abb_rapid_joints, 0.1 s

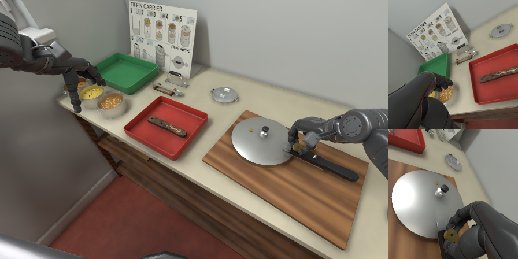R joints 112 76 -105 95 99 -51 -12, 530 -405 869, 0 -1 -100, 89 46 -1, 17, tips 15 30 124, 24 62 125, 6 63 125, -9 40 61, -21 39 55. L joints 116 52 -74 118 80 -96 64, 466 192 1051, 0 0 -100, -100 0 0, 96, tips 15 12 123, 21 -106 124, 4 -106 125, -13 -107 122, -28 -104 102. Torso joints 190. Base. Camera 118 -206 1368, 64 20 -75, 22 -97 -7
T_ROB_R: MoveAbsJ [111.6,76.2,-104.7,94.6,99.1,-51.4,-11.8], vmax, fine, tool0;
T_ROB_R: g_MoveTo 17.3;
T_ROB_R: Set_thumb [15.0,30.1,123.9];
T_ROB_R: Set_index [23.8,62.3,125.1];
T_ROB_R: Set_middle [6.4,62.6,125.2];
T_ROB_R: Set_ring [-9.4,40.0,60.6];
T_ROB_R: Set_little [-20.5,38.9,54.6];
T_ROB_L: MoveAbsJ [116.4,52.0,-73.6,118.1,80.0,-96.4,63.9], vmax, fine, tool0;
T_ROB_L: g_MoveTo 96.0;
T_ROB_L: Set_thumb [15.1,12.0,123.1];
T_ROB_L: Set_index [21.1,-105.7,124.2];
T_ROB_L: Set_middle [4.0,-106.2,125.3];
T_ROB_L: Set_ring [-12.5,-106.9,121.6];
T_ROB_L: Set_little [-28.1,-104.4,102.2];
Set_torso [189.6];
Set_base [0.0,0.0,0.0];

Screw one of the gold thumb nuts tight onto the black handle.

T_ROB_R: MoveAbsJ [113.1,77.2,-105.9,102.9,77.7,-52.9,24.9], vmax, fine, tool0;
T_ROB_R: g_MoveTo 2.8;
T_ROB_R: Set_thumb [17.6,50.1,116.9];
T_ROB_R: Set_index [21.8,50.7,121.3];
T_ROB_R: Set_middle [6.0,51.1,120.3];
T_ROB_R: Set_ring [-9.4,40.1,58.2];
T_ROB_R: Set_little [-20.4,38.9,53.1];
Set_base [0.0,-0.1,0.0];
